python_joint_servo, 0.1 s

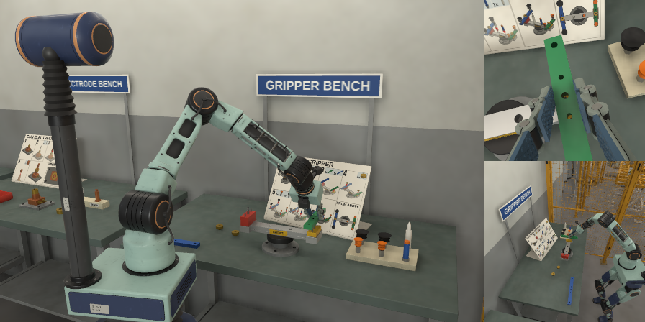R joints 12 45 -54 108 99 54 71, 492 -420 1012, 64 -16 -75, -25 -97 0, 27. Torso joints 403. Base. Camera -952 -464 1581, 95 20 -25, 20 -98 -3
arm.servo_j([0.216, 0.782, -0.942, 1.892, 1.731, 0.935, 1.241])
arm.gripper.move(0.027)
torso.move(0.403)
base.move(0.000, 0.000, 0.000)

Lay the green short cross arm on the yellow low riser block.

arm.servo_j([0.215, 0.790, -0.934, 1.895, 1.739, 0.931, 1.232])
arm.gripper.move(0.017)
